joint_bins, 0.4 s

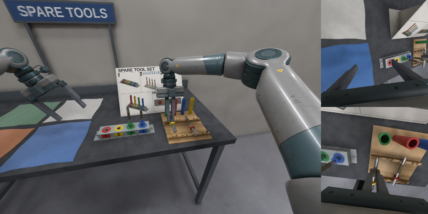R joints 113 26 -113 80 -54 93 -130, 613 -166 72, -31 1 -95, -4 -100 0, 11. L joints 116 45 -113 72 -49 82 -157, 691 308 130, 0 -42 -91, 1 -91 42, 128. Torso joints 552. Base. Head -11 32. Camera 145 -17 449, 83 -17 -53, -20 -98 0

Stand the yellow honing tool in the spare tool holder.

149 136 128 173 103 93 159 1 128 128 128 128 128 128 128 255 128 128 128 128 128 128
